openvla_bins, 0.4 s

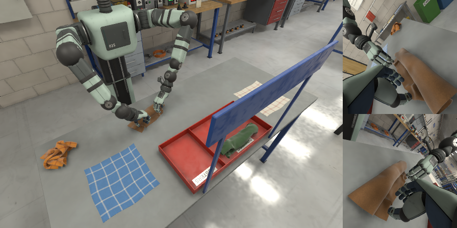R -164 50 964, 1 69 72, 64 -56 53, 30, tips 12 18 104, 18 60 106, 3 61 105, -11 61 102. L -71 -36 1044, 2 69 72, 61 -58 54, 30, tips 12 -18 104, 18 -60 105, 3 -61 105, -11 -61 102. Base. Camera 770, -1 -69 -72

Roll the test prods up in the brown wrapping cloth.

129 131 129 127 128 131 97 128 128 128 128 128 128 128 128 128 128 128 128 126 133 131 128 128 128 95 128 128 128 128 128 128 128 128 128 128 128 128 128 128 128
